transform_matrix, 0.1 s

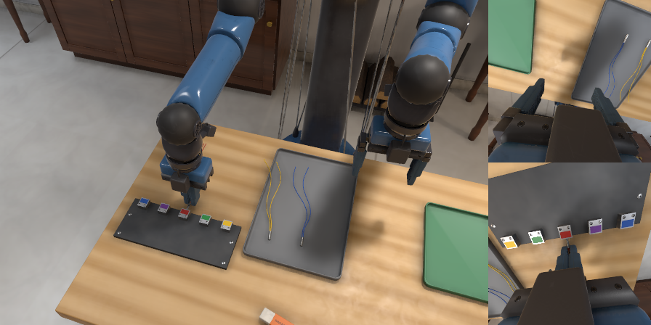R 573 -285 22, 0 0 -100, -9 -100 0, 5. L 510 97 136, 0 0 -100, 0 -100 0, 94. Camera 1044 -62 743, -63 -14 -76, -21 98 0
right matrix: 0.996 -0.087 0.002 0.573 -0.087 -0.996 -0.002 -0.285 0.002 0.002 -1.000 0.022; gripper: 0.005
left matrix: 1.000 0.000 0.000 0.510 0.000 -1.000 0.000 0.097 0.000 0.000 -1.000 0.136; gripper: 0.094

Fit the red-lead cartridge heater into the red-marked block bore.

right matrix: 0.996 -0.087 0.003 0.575 -0.087 -0.996 -0.002 -0.286 0.003 0.002 -1.000 0.022; gripper: 0.000
